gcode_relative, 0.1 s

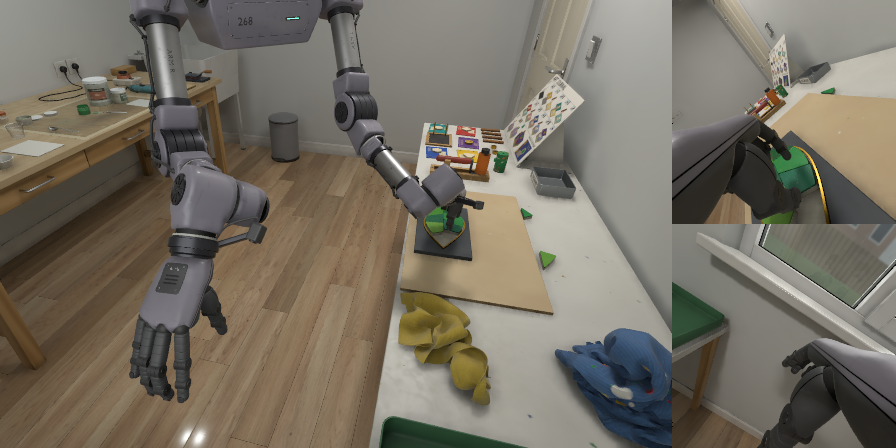R 575 -423 173, 14 -1 -99, 61 -79 10, 96, tips 15 -12 123, 26 105 124, 5 106 125, -16 106 122, -40 102 103. L 452 309 59, -8 21 -97, 43 -87 -22, 22, tips 15 -20 124, 23 -72 126, 5 -43 74, -11 -40 66, -27 -38 59. Base. Camera 960 -496 620, -66 52 -55, 61 79 2

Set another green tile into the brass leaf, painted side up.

T2 G91 G1 X1.6 Y6.2 Z2.0 A-0.4 B-0.3 C-1.5 S20.8
T2 M100 (thumb) 0.0 1.0 0.0
T2 M100 (index) 0.0 -2.0 -1.0
